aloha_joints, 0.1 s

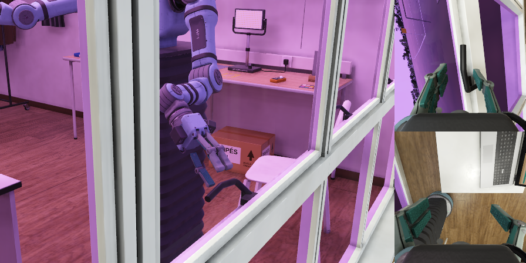R joints 68 21 46 9 -115 -16, 521 -388 1126, 0 0 -100, 0 -100 0, 120. L joints 21 22 73 -29 -73 -17, 459 533 971, 26 76 -60, -14 -58 -80, 56. Torso joints 489. Camera 1294 1007 1371, -81 -51 -30, -54 84 2
[0.363, 0.386, 1.277, -0.500, -1.282, -0.291, 0.47, 1.184, 0.375, 0.809, 0.152, -2.010, -0.284, 1.00, 0.489]

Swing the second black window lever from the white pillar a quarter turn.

[0.504, 0.330, 0.890, -0.727, -1.053, -0.127, 0.47, 1.186, 0.375, 0.803, 0.152, -2.009, -0.285, 1.00, 0.489]
